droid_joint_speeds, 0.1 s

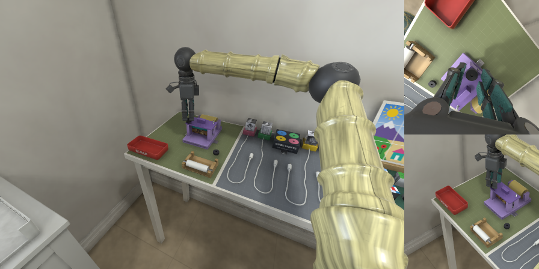R joints 117 47 72 91 108 91 -23, 796 -282 130, 0 0 -100, 91 -42 0, 35. Torso joints 449. Base. Head -25 34. Camera 130 -38 497, 75 -35 -56, -42 -91 0

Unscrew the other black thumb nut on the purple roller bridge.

[0.14, -0.03, -0.20, 0.01, 0.10, -0.10, 1.92, 0.69, 0.000, 0.000, 0.000, 0.00, 0.00, 0.00]
